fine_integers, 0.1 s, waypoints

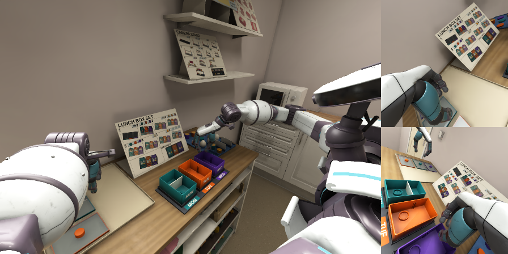R 652 -118 136, 2 1 -100, 79 61 2, 17, tips 21 39 153, 34 76 154, 9 77 154. L 754 410 155, 0 0 -100, -92 39 0, 44, tips 22 -26 153, 34 -90 155, 9 -90 154. Base. Camera 178 552 628, 60 -69 -41, -73 -68 7
65244,-11752,13611,13862,28043,268,1672,2092,3935,15255,3379,7621,15422,889,7674,15422,75429,40985,15510,-17279,26214,6,4354,2151,-2624,15289,3356,-9004,15453,893,-9031,15406,0,0,0

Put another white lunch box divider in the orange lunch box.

66350,-21198,13717,10488,29618,176,1607,2101,3997,15259,3379,7627,15420,889,7681,15419,75486,40971,15580,-17229,26262,58,4410,2071,-2558,15330,3350,-9028,15382,897,-9023,15410,49,-47,-1
